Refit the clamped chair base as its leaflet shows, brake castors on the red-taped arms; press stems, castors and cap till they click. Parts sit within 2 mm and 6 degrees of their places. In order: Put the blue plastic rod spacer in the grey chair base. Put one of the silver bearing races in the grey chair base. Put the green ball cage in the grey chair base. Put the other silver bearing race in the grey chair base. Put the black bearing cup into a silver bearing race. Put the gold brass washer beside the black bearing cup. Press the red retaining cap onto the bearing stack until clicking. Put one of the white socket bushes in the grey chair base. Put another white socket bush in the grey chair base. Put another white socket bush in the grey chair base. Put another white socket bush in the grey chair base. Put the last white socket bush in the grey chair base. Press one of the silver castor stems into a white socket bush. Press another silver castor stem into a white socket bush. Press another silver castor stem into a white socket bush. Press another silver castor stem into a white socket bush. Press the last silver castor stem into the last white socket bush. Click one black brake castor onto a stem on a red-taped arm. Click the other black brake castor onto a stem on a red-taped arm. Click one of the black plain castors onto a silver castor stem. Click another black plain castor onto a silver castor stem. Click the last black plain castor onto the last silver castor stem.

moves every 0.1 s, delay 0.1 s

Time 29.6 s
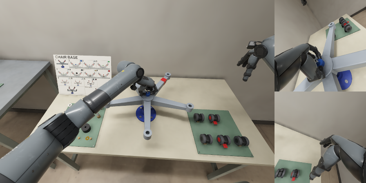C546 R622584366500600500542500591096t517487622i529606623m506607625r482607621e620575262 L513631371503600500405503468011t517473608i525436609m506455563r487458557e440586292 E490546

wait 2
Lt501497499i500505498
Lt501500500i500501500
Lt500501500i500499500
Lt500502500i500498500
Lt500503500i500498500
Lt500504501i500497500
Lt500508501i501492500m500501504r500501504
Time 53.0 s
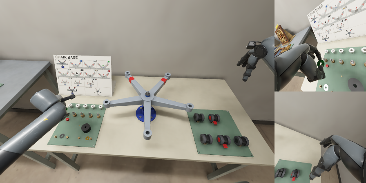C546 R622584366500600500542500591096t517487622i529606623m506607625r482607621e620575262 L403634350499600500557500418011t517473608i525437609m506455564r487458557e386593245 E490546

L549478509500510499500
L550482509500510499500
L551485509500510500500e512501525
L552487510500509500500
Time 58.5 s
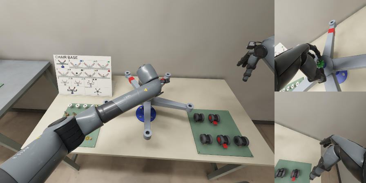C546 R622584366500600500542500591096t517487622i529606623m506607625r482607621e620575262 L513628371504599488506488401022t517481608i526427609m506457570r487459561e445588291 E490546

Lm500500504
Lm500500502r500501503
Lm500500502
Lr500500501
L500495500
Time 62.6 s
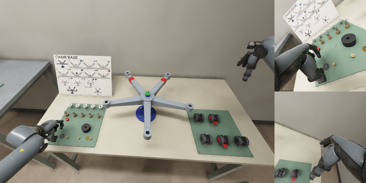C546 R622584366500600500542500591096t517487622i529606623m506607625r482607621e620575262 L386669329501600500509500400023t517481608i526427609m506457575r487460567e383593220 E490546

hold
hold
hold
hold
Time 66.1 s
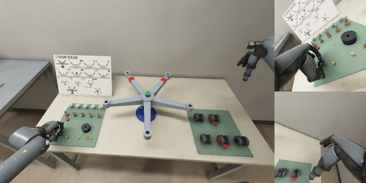C546 R622584366500600500542500591096t517487622i529606623m506607625r482607621e620575262 L386665330499600500509500400010t517473608i525437610m506456568r487460560e382591220 E490546

L514454505
L521454507m500499498r500499499
L528457509
L533460511
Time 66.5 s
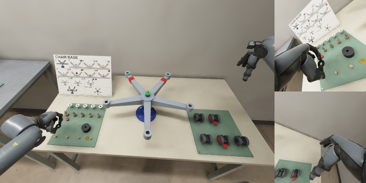C546 R622584366500600500542500591096t517487622i529606623m506607625r482607621e620575262 L395645333499600500509500400010t517473608i525438610m506456565r487458559e379586221 E490546

L538465513
L541470514e502504524
L544475514500501499500
L547478515
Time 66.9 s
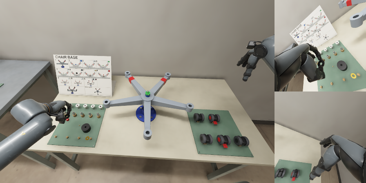C546 R622584366500600500542500591096t517487622i529606623m506607625r482607621e620575262 L413632338500600500509500400010t517473608i525438610m506455565r487458558e380588230 E490546

L548482516
L549484516500501500500
L549487516
L549489516
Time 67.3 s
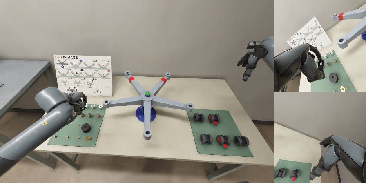C546 R622584366500600500542500591096t517487622i529606623m506607625r482607621e620575262 L434625345500600500508500400010t517473608i525438610m506455565r487458558e387594246 E490546

L550491516500501500500
L550493516e525504539
L550494516
L550494516
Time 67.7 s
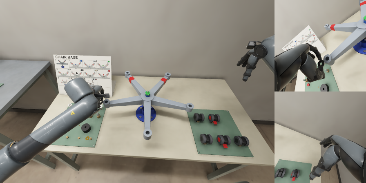C546 R622584366500600500542500591096t517487622i529606623m506607625r482607621e620575262 L456622353499600500508500400010t517473608i525438610m506455565r487458558e398596263 E490546

L550494516
L550494516
L551494516500501499500
L551495516
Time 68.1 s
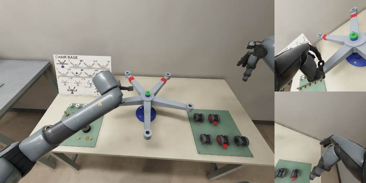C546 R622584366500600500542500591096t517487622i529606623m506607625r482607621e620575262 L478619360500600499507499400010t517473608i525438610m506455565r487458558e414596277 E490546

L550495516501501500500e537489526
L549495516e538487524
L547497515e537486521
L545498513e532479521
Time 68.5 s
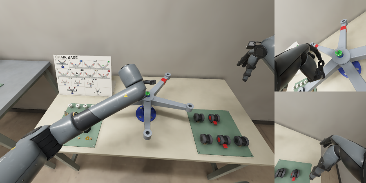C546 R622584366500600500542500591096t517487622i529606623m506607625r482607621e619575262 L499618367499600500506500400010t517473608i525438610m506455565r487458558e431591288 E490546

L536499511e526481516
L526501509e521488509
L515505505
L505507502
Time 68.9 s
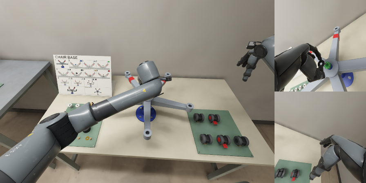C546 R622584366500600500542500591096t517487622i529606623m506607625r482607621e619575262 L512619371499600500506500400010t517473608i525438610m506455565r487458558e440585293 E490546

L500505501
hold
L500500500
hold
hold
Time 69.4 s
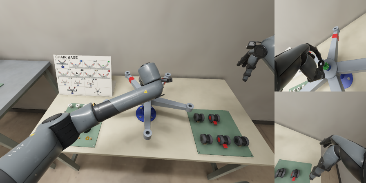C546 R622584366500600500542500591096t517487622i529606623m506607625r482607621e619575262 L512620371500600500506500400010t517473608i525438610m506455565r487458558e441585293 E490546

L500503500499500499500
L500506500498500499500
L500507500
R501500499 L501506500
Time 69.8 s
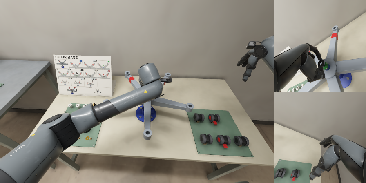C546 R622584366500600500542500591096t517487622i529606623m506607625r482607621e620575262 L512622371501600498506498400010t517473608i525438610m506455565r487458558e441586292 E490546

L500507500
L500508500
L500509500
L500508500
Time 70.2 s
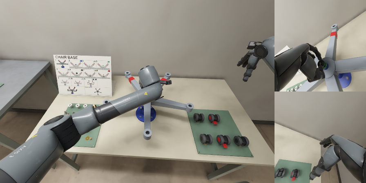C546 R622584366500600500542500591096t517487622i529606623m506607625r482607621e620575261 L512625371501600498506498400010t517473608i525438610m506455565r487458558e442587292 E490546

R499499501 L499505500
hold
hold
hold
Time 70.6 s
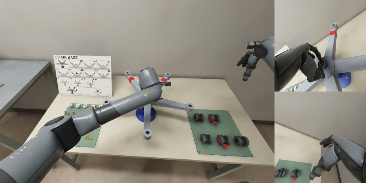C546 R622584366500600500542500591096t517487622i529606623m506607625r482607621e619575262 L512627371501600498506498400010t517473608i525438610m506455565r487458558e442588292 E490546

Lt501498499i500502499
Lt500500501i500501500
Lt500501500i500499500
Lt500502500i500498500
Lt500503500i500497500
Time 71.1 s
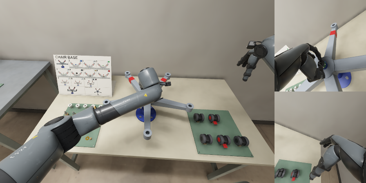C546 R622584366500600500542500591096t517487622i529606623m506607625r482607621e619575262 L512627371501600498506498400011t517473608i525437610m506455565r487458558e442588292 E490546

Lt500506501i501492500m500501503r500501503
Lt500511501i501488500m500500506r500501505
Lt500514506i501484504m500501507r500501506
Lt501512506i501486507m500500506r500501505
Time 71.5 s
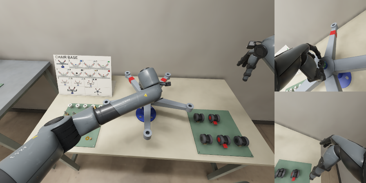C546 R622584366500600500542500591096t517487622i529606623m506607625r482607621e619575262 L512627371501600498506498400024t516482609i526428610m506456569r487459562e442588291 E490546

Lm500500504
Lm500500503r500500502
Lt500501501
hold
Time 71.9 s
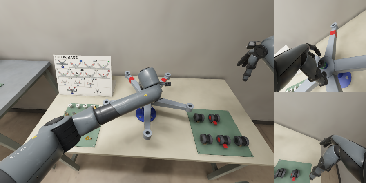C546 R622584366500600500542500591096t517487622i529606623m506607625r482607621e619575262 L512627371501600498506498400039t517491616i527416617m506456575r487460566e442588291 E490546

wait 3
L500495499
L500488499
L499484500
L499483500
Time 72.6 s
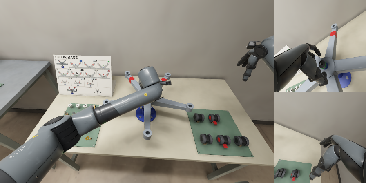C546 R622584366500600500542500591096t517487622i529606623m506607625r482607621e619575262 L512623371501600499506498400039t517491616i527416617m506456575r487460566e441586292 E490546

L494486498
L485490495
L474494491
L463496488e466507491
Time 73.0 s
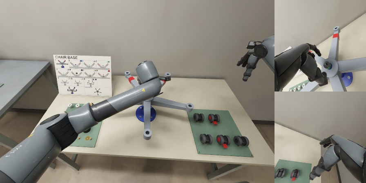C546 R622584366500600500542500591096t517487622i529606623m506607625r482607621e619575262 L508618369501600499506499400039t517491616i527416617m506456575r487460566e435587291 E490546

L456497486e459507487
L452498485
L450499484
L450499483
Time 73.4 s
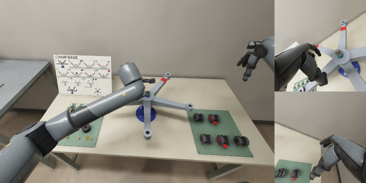C546 R622584366500600500542500591096t517487622i529606623m506607625r482607621e620575262 L489617363501600499506499400039t517491616i527416617m506456575r487460566e417591284 E490546

L450499484
R500500499 L450500484e461500472
L450502484500501500500
L449503484
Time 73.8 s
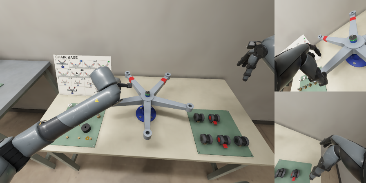C546 R622584366500600500542500591096t517487622i529606623m506607625r482607621e620575261 L467617356501600499506499400039t517491616i527416617m506456575r487460566e400592271 E490546

L450506484
L451509484
L452515484499500501500
L454521485
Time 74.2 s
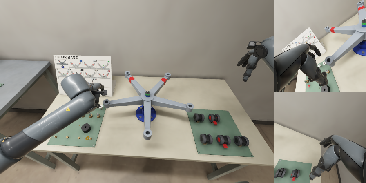C546 R622584366500600500542500591096t517487622i529606623m506607625r482607621e620575262 L445620349501600500505500400039t517491616i527416617m506456575r487460566e388591254 E490546

L458527486
L463533488e486495467
L468540490501500500500e491498472
L474545492
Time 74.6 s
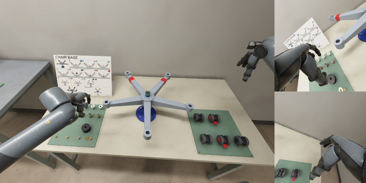C546 R622584366500600500542500591096t517487622i529606623m506607625r482607621e620575262 L427632343500600499505499400039t517491616i527416617m506456575r487460566e382589240 E490546

L481548493
L487548495
L492544498
L496538499500501501500
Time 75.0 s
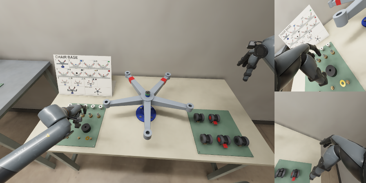C546 R622584366500600500542500591096t517487622i529606623m506607625r482607621e620575262 L420653341501600500505500400039t517491616i527416617m506456575r487460566e384594235 E490546

L499528499
L500519499
R500500500 L500511499
hold
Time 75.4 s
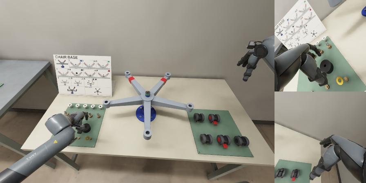C546 R622584366500600500542500591096t517487622i529606623m506607625r482607621e620575262 L419664340500600499504499400039t517491616i527416617m506456575r487460566e387598234 E490546

hold
hold
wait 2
L500506501
L500512501501499499500
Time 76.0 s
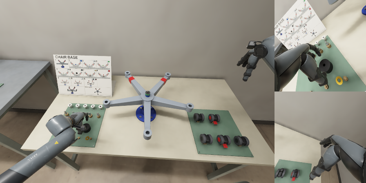C546 R622584366500600500542500591096t517487622i529606623m506607625r482607621e620575262 L419665341500600500504500400039t517491616i527416617m506456575r487460566e387598234 E490546

L500515501
L499517500500500500500
L500515500
L500509500
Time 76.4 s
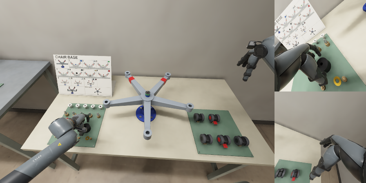C546 R622584366500600500542500591096t517487622i529606623m506607625r482607621e620575262 L419671341500600500505500400039t517491616i527416617m506456575r487460566e390601235 E490546

L500504499
hold
L500500500
hold
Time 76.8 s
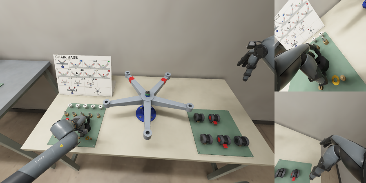C546 R622584366500600500542500591096t517487622i529606623m506607625r482607621e620575262 L419673341500600500505500400039t517491616i527416617m506456575r487460566e390602235 E490546

Lt500497496i500503496
Lt500495493i500505493
Lt500495493i500505493
Lt500495495i500505496
Lt500495498i500505499
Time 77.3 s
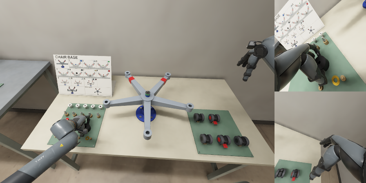C546 R622584366500600500542500591096t517487622i529606623m506607625r482607621e620575262 L419673341500600500505500400030t517486608i527422609m506456575r487460566e390602235 E490546

Lt500495499i500505500
Lt500499500i500501499
Lt501495499i500504498m500500498r500500498
Lt501492499i500508497m500500497r500500497
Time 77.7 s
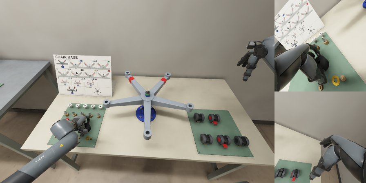C546 R622584366500600500542500591096t517487622i529606623m506607625r482607621e620575262 L419673341500600500505500400028t517484608i527423609m506456574r487460566e390602235 E490546

Lt501491498
Lt501490498i499510497m500500497r500500497
Lm500500497r500500497
L500498500m500500497
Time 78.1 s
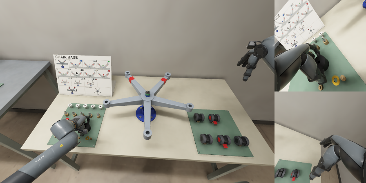C546 R622584366500600500542500591096t517487622i529606623m506607625r482607621e620575262 L419673341500600500505500400026t517483607i527424608m506456570r487459562e390602235 E490546

L500493500m500500497r500500497
L500487500
L500481500m500500497r500499497e491489500
L500475500500501500500
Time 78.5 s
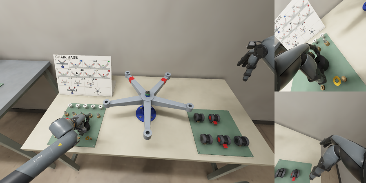C546 R622584366500600500542500591096t517487622i529606623m506607625r482607621e620575262 L419668341500600500505500400026t517483607i527424608m506456567r487459559e388599234 E490546

L502465500500502500500m500500497r500499498
L504456501500502500500
L506451503500502500500
L509450503500503500500m500499499r500499499
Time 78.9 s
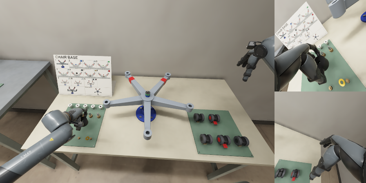C546 R622584366500600500542500591096t517487622i529606623m506607625r482607621e620575262 L421651341500600501502501400026t517483607i527424608m506456564r487458557e383592235 E490546

L514449505500503500500
L519451506499502500500
L525454508499503500500
L529458510499503500500e502492528
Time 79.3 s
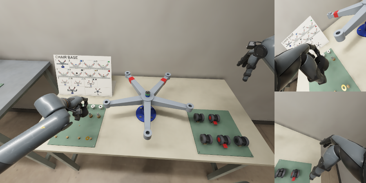C546 R622584366500600500542500591096t517487622i529606623m506607625r482607621e620575262 L429629344500600500497500400026t517483607i527424608m506455564r486457556e381587242 E490546

L535462512500503500500e507495533
L540468513500504500500
L544476514500504500500
L547482515500503500500
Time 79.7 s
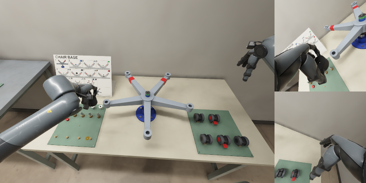C546 R622584366500600500542500591096t517487622i529606623m506607625r482607621e620575262 L443616349500600500493500400026t517483607i527424608m506455564r486457556e384586253 E490546

L549487516500503500500
L549492516500503500500
L550496516500503500500
L550499516501503500500
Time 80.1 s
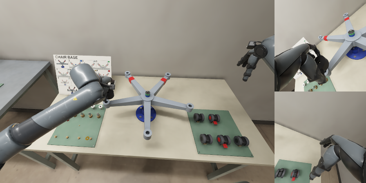C546 R622584366500600500542500591096t517487622i529606623m506607625r482607621e620575262 L467612357500600500488499401026t517483607i527424608m506455564r486457556e399588274 E490546

L550500516501503500500e533496530
L550500516500503500500
L550500516500504499500
L550501515501504499500
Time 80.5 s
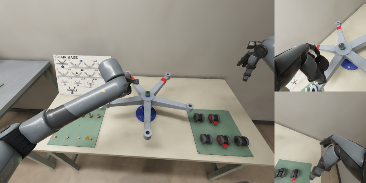C546 R622584366500600500542500591096t517487622i529606623m506607625r482607621e620575262 L486612363499600499484499401026t517483607i527424608m506455564r486457556e411586283 E490546

L548502515
L544503514501501500500
L536504511
L526505509501501499500
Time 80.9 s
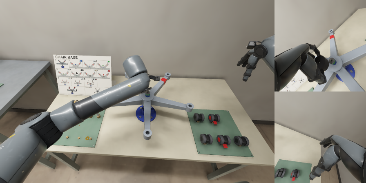C546 R622584366500600500542500591096t517487622i529606623m506607625r482607621e619575262 L508613370499600499480499402026t517483607i527424608m506455564r486457556e432583293 E490546

L514507505
L504507502
L500505500
hold
